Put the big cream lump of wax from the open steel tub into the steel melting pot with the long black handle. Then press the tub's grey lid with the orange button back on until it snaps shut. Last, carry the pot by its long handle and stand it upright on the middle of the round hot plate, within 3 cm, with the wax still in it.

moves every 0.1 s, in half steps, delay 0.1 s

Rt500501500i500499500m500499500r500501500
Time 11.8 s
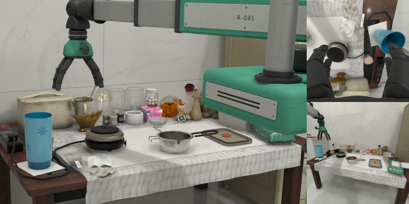C512 R440570638500600500412500453126t518426647i518574647m482574647r482426647e460508622

R509500506500502500500t500509500i500491500m500491500r500509500
R524500519500506500500t500512500i500488500m500488500r500512500
R544500536500510500500t500511500i500489500m500489500r500511500
R563500552500516500500t500508499i500490499m500490499r500510499
R579500562500520500500t500506500i500489500m500489500r500511500
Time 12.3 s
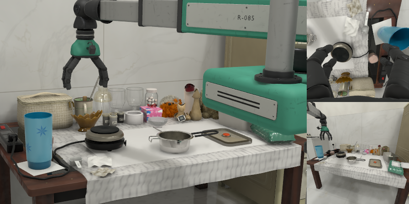C512 R449570645500600500408500460103t518440647i518560647m482560647r482441647e468508628

R587500571500520500500t500505500i500489500m500489500r500511500
R592500574500522500500t500506500i500488500m500488500r500512500
R592500574500522500500t500507500i500489500m500489500r500511500
R594500575501522498500t500508500i500496500m500496500r500504500
R594500576501522498500t500508500i500495500m500495500r500505500
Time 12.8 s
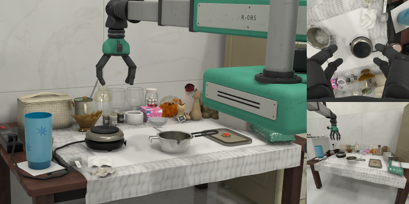C512 R474570666500600500402499480078t518450647i518544647m482544647r482456647e490508646

R592500576501522498500t500509500i500497500m500497500r500503500
R592500574502522501500t500501500i500493499m500493499r500507499
R592500574502522501500t500511499i500478496m500478496r500522496
R592500574501522498500t500502500i500497500m500497500r500503500
R592500576501524498500i500506501m500506501r500494501
